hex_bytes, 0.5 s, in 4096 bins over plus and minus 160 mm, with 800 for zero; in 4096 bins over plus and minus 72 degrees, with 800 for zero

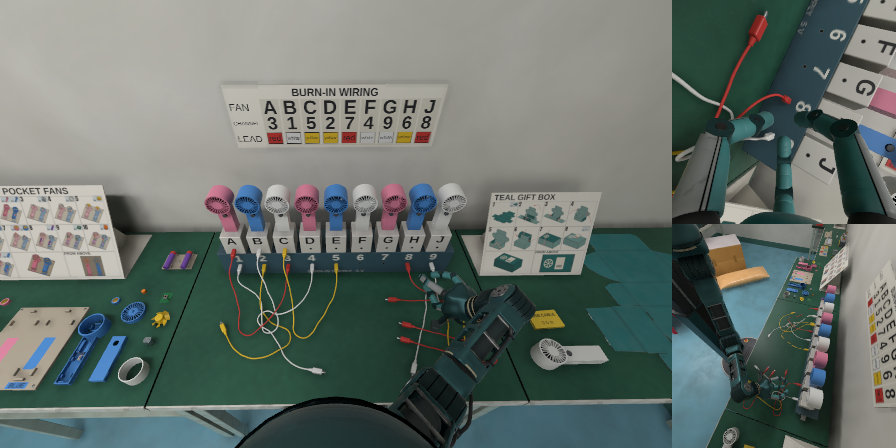R 266 674 430, -39 41 82, 4 -89 46, 29, tips 0 -23 152, 20 11 153, -19 11 152. Base. Head 0 46. Camera 757, 0 72 70, 100 0 0

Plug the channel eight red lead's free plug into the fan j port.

9577B681387D99A4B8CDB800800800800800800800800800800800800800800
